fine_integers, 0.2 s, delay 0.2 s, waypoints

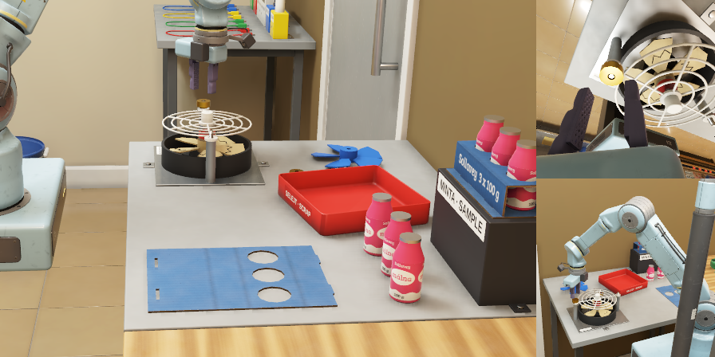R 459 340 135, -1 0 -100, 70 -71 -1, 35. Base. Camera 319 -1387 572, 14 93 -34, 99 -14 4
45881,34043,13475,-29018,-11889,76,3522,0,0,0

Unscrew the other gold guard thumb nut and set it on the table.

45951,34036,13135,-28881,-12198,76,3522,1,-35,1
